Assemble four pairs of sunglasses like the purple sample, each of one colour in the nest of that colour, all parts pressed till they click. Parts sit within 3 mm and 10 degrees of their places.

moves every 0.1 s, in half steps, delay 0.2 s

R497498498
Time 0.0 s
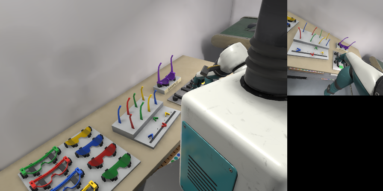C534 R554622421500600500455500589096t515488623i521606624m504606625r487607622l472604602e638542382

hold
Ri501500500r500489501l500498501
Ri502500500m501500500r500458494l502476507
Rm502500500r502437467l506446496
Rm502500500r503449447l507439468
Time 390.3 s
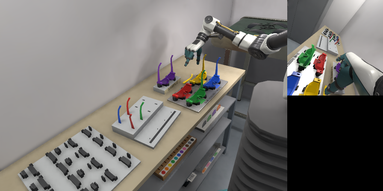C534 R565637524481597483423475442069t515490624i515604624m506543574r490541564l479539558e639605486

R501484498500502500500t500515502i500490502
R501460498499504497500t500517499i500488502
R501444503497514493500t500516497i500486500
R499446509493532489500t500511491i500488493
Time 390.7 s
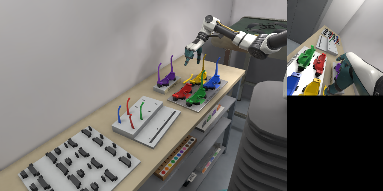C534 R565635524481597483422475443062t515495624i515600625m506543574r490540566l479539559e640604487

R501460514490544482500t501511485i500488487
R501478517489548479500t501510486i501489484
R501490517489550479500t501511491i501490489
R500496516489550479500t500511497i501490495
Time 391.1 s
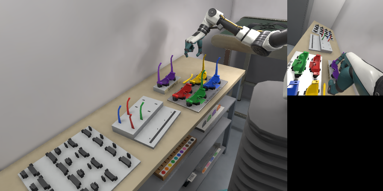C534 R565626527487597481408481466035t516513612i515582616m506543574r490540566l479539559e643601488

R500496516489548479500t501512499i501490499
R500496516491544480500i501492500
R500496512494534487500i501495500
R501496503497518493500t499498500i500499499
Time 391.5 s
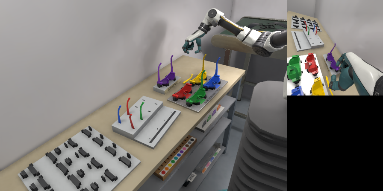C534 R565626531495597476400495503015t517526607i517569608m506543574r490540566l479539559e644602488

Rt499495499i500496498m500500499r500500499l500500499
Rt501500500i500498500m500500501r500500501l500500501
Rt501503500r500500501
Rm500500501r500500501l500500501
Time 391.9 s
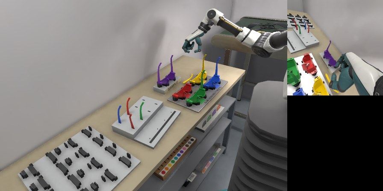C534 R565626532496597474401500515013t517526606i518565607m506543574r490540565l479539559e644603488

Rt499500499i500498499m500500499
Rt499499500i500499500m500500499 B499497502
Rt500502499i501497499m500500498r500500498l501501498 B497490505
Rt501504499i501496499m500500497r500500497l501500497 B495483508
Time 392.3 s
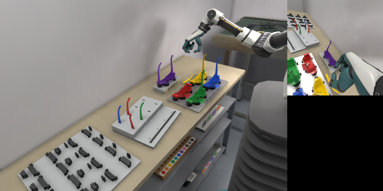C534 R565626532496597474401500514010t517529606i518564607m506543574r490540566l478539560e644603488

Rt501501500i500501500m500500501r500501500l501500500 B494476511
Rr500500501l500500501 B493470514
Rt500499501 B491466517
B490463519
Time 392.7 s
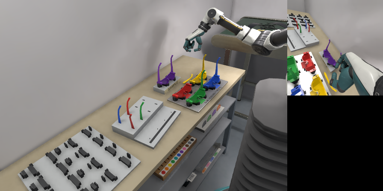C534 R567626536497597474401500512007t518531605i518562607m507543573r490540565l479539558e647603493

B490461519
B490460519
R499498497 B490463518
B491465517
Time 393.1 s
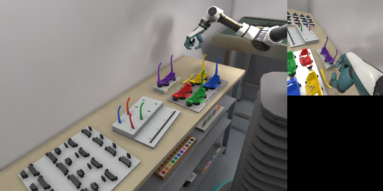C534 R570626545498597474400500506008t518530606i518564607m507543574r490540566l479539559e652603506

B492469515
B493474513
B495480510
B497487507
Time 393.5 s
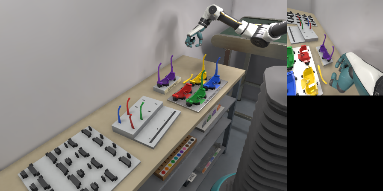C534 R573626554500597474400500501008t518530606i518564607m507543574r490540566l479539559e656603519

B498495503
hold
hold
hold
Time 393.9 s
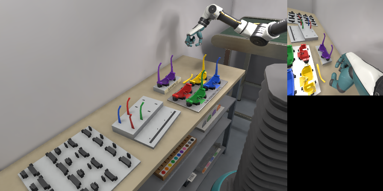C534 R573626556500597474400500499008t518530606i518564607m507543574r490540566l479539559e657603524

hold
hold
hold
hold
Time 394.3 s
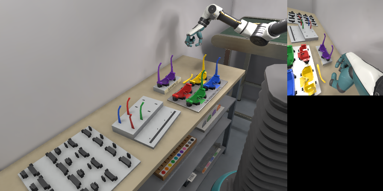C534 R573626556500597474400500499008t518530606i518564607m507543574r490540566l479539559e657603524

hold
hold
hold
hold
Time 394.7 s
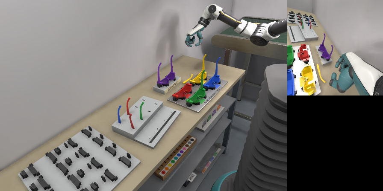C534 R573626556500597474400500499008t518530606i518564607m507543574r490540566l479539559e657603524

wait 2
R501524498
R499554497
R499586497
R501604498
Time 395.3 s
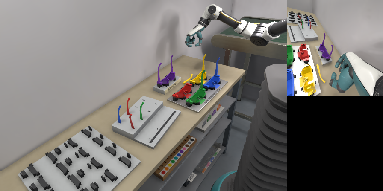C534 R573628556500597474400500499008t518530606i518564607m507543574r490540566l479539559e657604523

R500618496
R499616497
R502600497
R502582497
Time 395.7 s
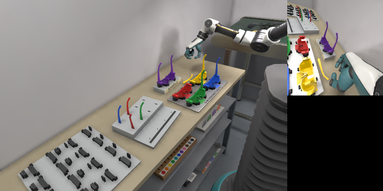C534 R573650556500596473400500499009t518530606i518564607m507543574r490540566l479539559e656611518

R501558498
R501536498
R502526497
R502522497
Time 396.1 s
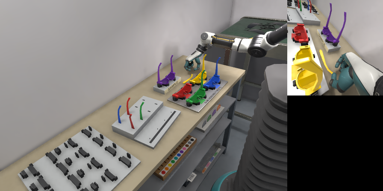C534 R573670556500596474400500499009t518530606i518564607m507543574r490540566l479539559e651615513

R499510497
hold
hold
hold
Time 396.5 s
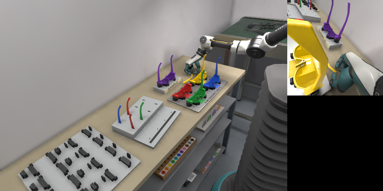C534 R573675556500597474400500499009t518530606i518564607m507543574r490540566l479539559e649615512

hold
R501500498
R501506498
R499510497
R499508497
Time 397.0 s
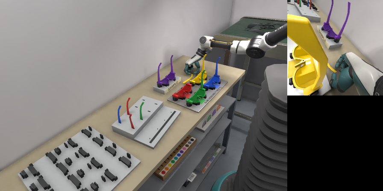C534 R573676556500597474400500499009t518530606i518564607m507543574r490540566l479539559e649615512

R502504497501500498500
hold
Rt500499501
Rt500498501
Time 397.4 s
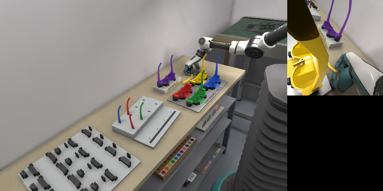C534 R572677556501597474400501499008t518531606i518564607m507543574r490540566l479539559e647615511

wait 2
Rt500504500i500496500
hold
Ri500496500
Ri501496500
Ri501496501
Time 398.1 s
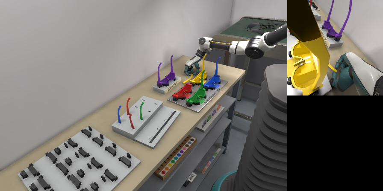C534 R573677556501597474400501499003t518534606i518561607m507543574r490540566l479539559e647615511

Rt500497501i501496501
Ri500498500
Rt500501499i500499499m500500499
Rt500504498i500497498m500500497r500500497l500500498
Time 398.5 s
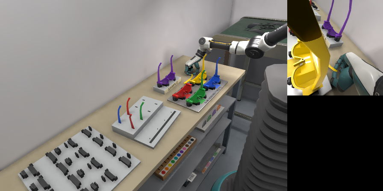C534 R573677556501597474400501499001t518534606i519557608m507543574r490540566l479539559e647615511

hold
Rt500503499m500500497r500500497l501500497
Rm500500497r500500497
Rm500500497r500500497l501501498
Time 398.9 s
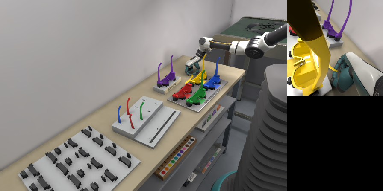C534 R573677556501597474400501499000t518535605i519556607m507543572r490540563l479539557e647615511

Rt500503499i500497499m500500497r500500497l500500498
Rm500500497l500500498
hold
Rm500501498r500501498l500501498
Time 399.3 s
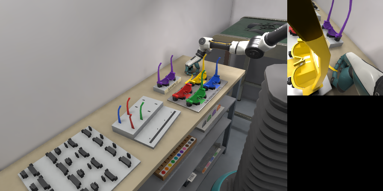C534 R573677556501597474400501499000t518536605i519556607m507543568r490540560l479540555e647615511

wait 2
R501492498m500500499r499501499l500501499
R501484498
R501480498r499501500
R502480497t500502500i500498500m500500501r500501501l500500501
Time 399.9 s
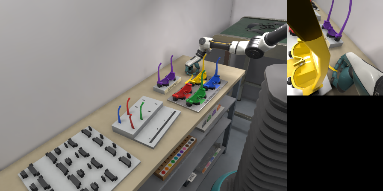C534 R573677556501597474400501499000t518536605i519556607m507544565r490541558l479541552e647615511

R500476496m500500502r500500502l501499502
R500472496
R502466497i501497498m500500502r500500502
R502464497
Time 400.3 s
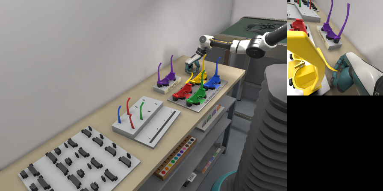C534 R573673556501597474400501499000t518536606i519556608m507544566r490542558l478541553e649615512

R501476498
R501490498
hold
hold
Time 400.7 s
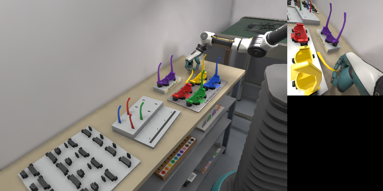C534 R573668556501597474400501499000t518536606i519555608m507544567r490542560l479540554e651615513

hold
R502482497
R502468497
R502464497
R502466497
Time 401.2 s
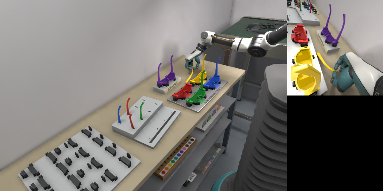C534 R573666556501597474400501499000t518536606i519555608m507544568r490542560l479540554e652614513

R501466498
R499464497
R500464496
R502466497
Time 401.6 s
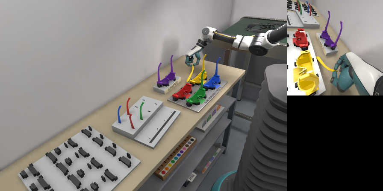C534 R573659556501597474400501499000t518536606i519555608m507544568r490542560l479540554e654613515

R501464498
R501464498
R502466497
R500466496
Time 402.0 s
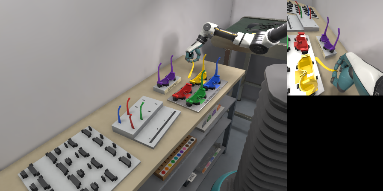C534 R573652556501597474400501499000t517536606i519555608m507544568r490542560l479540554e655612517

R499466497
R501468498
R502478497
hold
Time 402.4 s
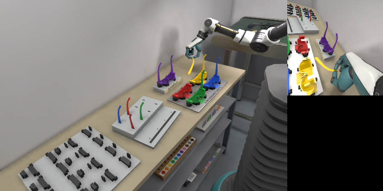C534 R573645556501597474400501499000t517536606i519555608m507544568r490542560l479540554e656610518

hold
hold
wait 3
R501470498
R501446498
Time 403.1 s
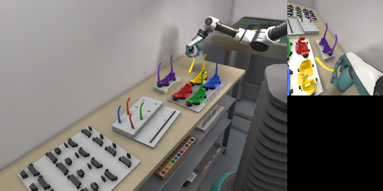C534 R573644556501597474400501499000t517536606i519555608m507544568r490542560l479540554e656609519

R501432498
R500432496
R502430497
R500432496499500502500
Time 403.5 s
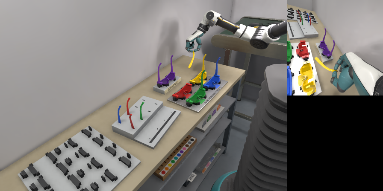C534 R573633556501597474400501499000t517536606i519555608m507544568r490542560l479540554e657606521

R497432498500508504500
R492436498498518508500
R489450498496528511500
R487466499496534514500
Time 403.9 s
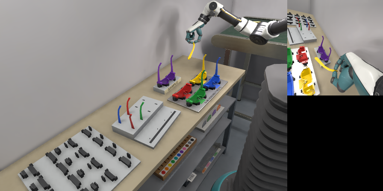C534 R572619556497597474400498503000t517536606i519555608m507544568r490542560l479540554e657601525

R485478498498536515500
R485486498498536515500
R485490498496536514500
R483492497496538514500
